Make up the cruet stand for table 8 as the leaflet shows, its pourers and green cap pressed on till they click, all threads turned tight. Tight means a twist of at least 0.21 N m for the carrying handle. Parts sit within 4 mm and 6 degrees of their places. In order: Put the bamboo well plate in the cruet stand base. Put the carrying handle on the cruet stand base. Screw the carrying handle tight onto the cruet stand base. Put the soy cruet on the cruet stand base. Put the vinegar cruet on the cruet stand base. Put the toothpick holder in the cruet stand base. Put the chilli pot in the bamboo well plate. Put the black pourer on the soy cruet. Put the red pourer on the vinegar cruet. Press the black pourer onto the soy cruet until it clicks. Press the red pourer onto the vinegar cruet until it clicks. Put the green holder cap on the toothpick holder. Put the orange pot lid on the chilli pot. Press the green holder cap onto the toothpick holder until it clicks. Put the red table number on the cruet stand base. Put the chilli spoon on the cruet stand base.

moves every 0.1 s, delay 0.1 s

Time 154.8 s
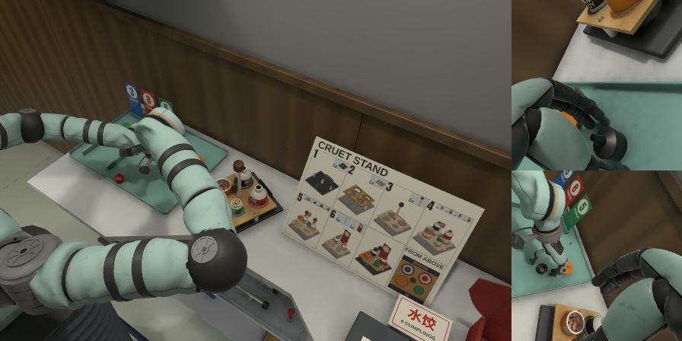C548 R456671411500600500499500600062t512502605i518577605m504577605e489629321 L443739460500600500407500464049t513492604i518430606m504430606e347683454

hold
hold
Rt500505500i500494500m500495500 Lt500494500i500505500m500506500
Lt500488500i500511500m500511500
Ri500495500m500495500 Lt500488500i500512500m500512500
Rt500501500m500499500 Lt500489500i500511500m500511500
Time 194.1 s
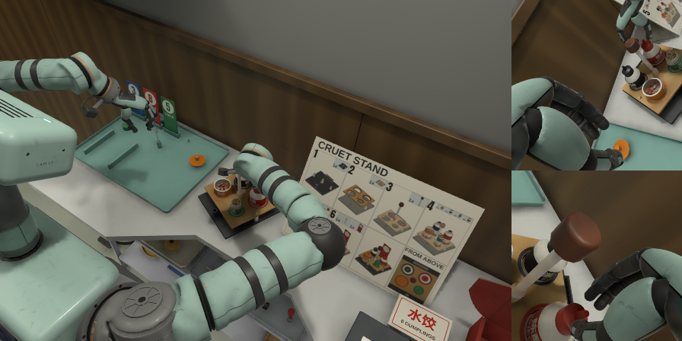C548 R505711431500600500524500597022t513522604i517556605m503556605e532652342 L431671441500600500407500464022t513478605i518443605m503443605e336640438

R500474493
R500467486500498500500
R499465477500496500500
R498467468500494500500e509477473
R498469463499493500500
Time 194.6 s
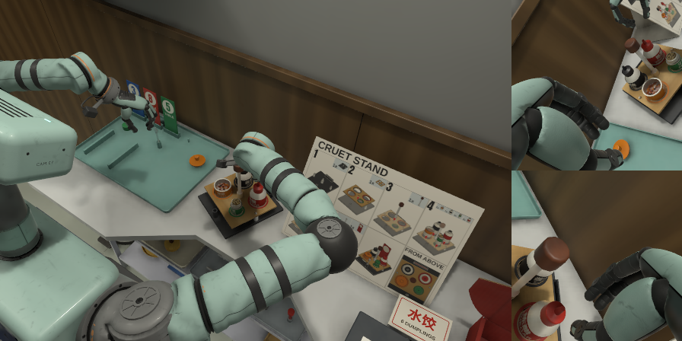C548 R505696424500600501520499598022t513522604i517556605m503556605e534643336 L431671441500600500407500464022t513478605i518443605m503443605e336640438

R498470462499493501500
R498471462499493501500
R498470463499492500500
R498471463499492500500
R498472465500493500500
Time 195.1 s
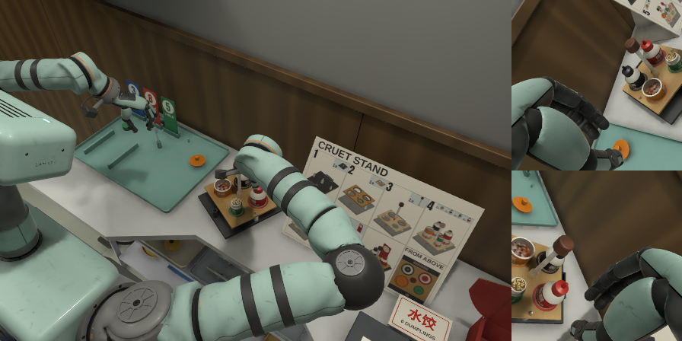C548 R504678402500600501504499600022t513522604i517556605m503556605e538631313 L431671441500600500407500464022t513478605i518443605m503443605e336640438

R498476471500495501500
R499482478499496501500
R500489487
R499495495499499500500
hold
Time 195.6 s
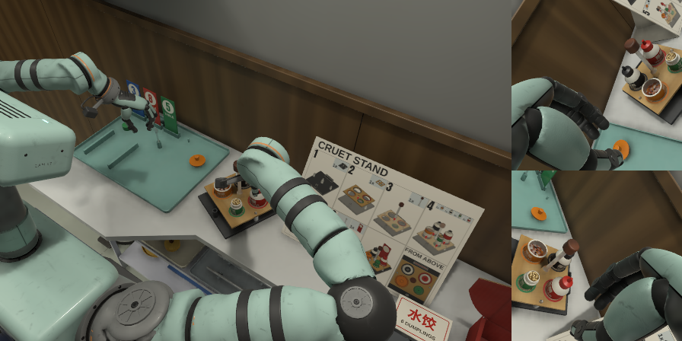C548 R504671392500600500498500600022t513522604i517556605m503556605e537627302 L431671441500600500407500464022t513478605i518443605m503443605e336640438

hold
hold
hold
B500501500
B500507500
B500517500
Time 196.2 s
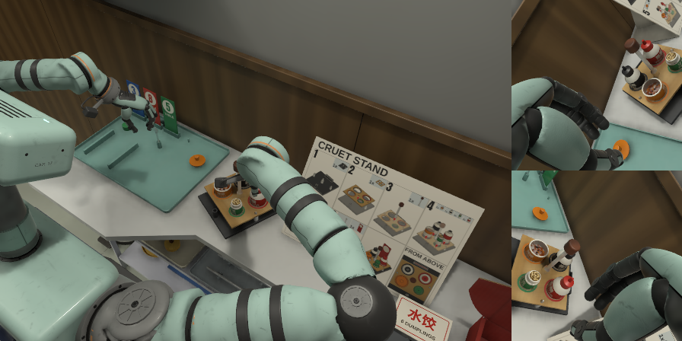C548 R503671392500600500498500600022t513522604i517556605m503556605e537627302 L431671441500600500407500464022t513478605i518443605m503443605e336640439

B501529499
B501540499
B501549499
B500556498
B501561498
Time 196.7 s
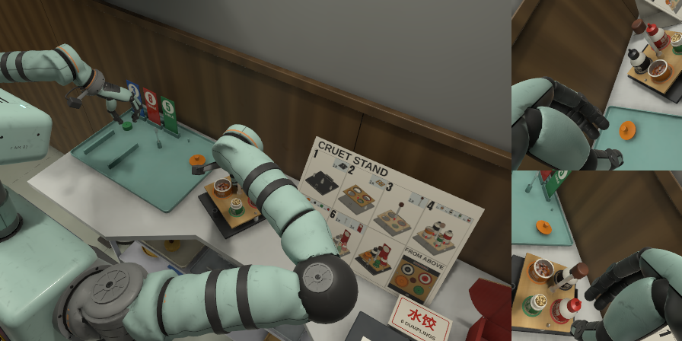C548 R489671402500600500498500600022t513522604i517556605m503556605e523627313 L417671451500600500407500464022t513478605i518443605m503443605e321640448

B501564498
B501564499
B501562499
B501558498
B501552498
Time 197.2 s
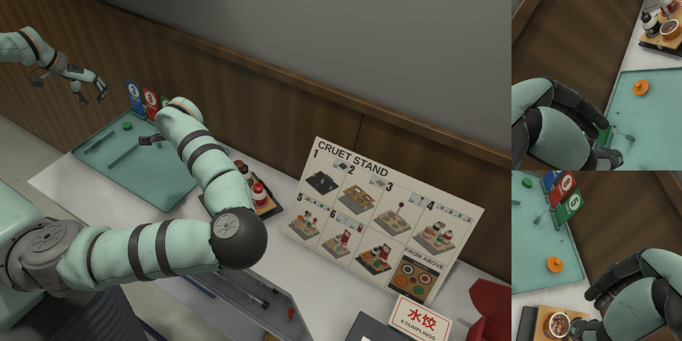C548 R458671423500600500499500600022t513522604i517556605m503556605e489627334 L386671473500600500406500465022t513478605i518443605m503443605e289640473

R502499497 B500544499
B500534500
B500523500
B500512499
hold
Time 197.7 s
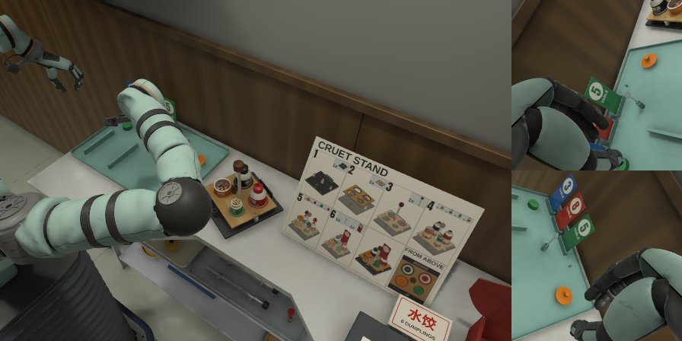C548 R442671434500600500499500600022t513522604i517556605m503556605e476627342 L370671483501600500406500465022t513478605i518443605m503443605e277640482

hold
hold
hold
hold
R499506508t500496500i500505500m500505500 L500508507500502500500t500503500i500497500m500497500
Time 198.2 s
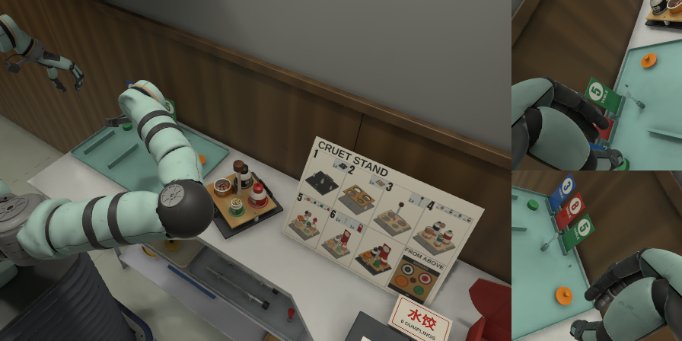C548 R443671433500600500500500600022t513522604i517556605m503556605e475627343 L371671483500600500406500465022t513478605i518443605m503443605e276640482

R503516516500501500500t500493500i500508500m500507500 L505517514500504500500t500509500i500492500m500491500
R508525525500502500500 L510526521500505500500t500514500i500487500m500486500
R509530531 L512533526500507500500t500514500i500487500m500487500
R509533534501502500500 L511537529500508500500t500509500
R508534535501502499500 L511537530501507499500
